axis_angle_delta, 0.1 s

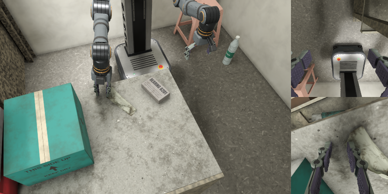R 643 -393 804, 5 -15 -99, 34 93 -12, 31. L 596 96 829, 0 0 -100, 0 -100 0, 106. Camera 1212 -388 1590, -52 18 -84, 32 95 1

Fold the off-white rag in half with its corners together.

right position: 0.1 -0.4 -0.1; rotation: -1.00 0.08 -0.04 0.2; gripper: 3.1
left position: 0.0 0.0 0.0; rotation: -0.53 -0.85 0.02 0.1
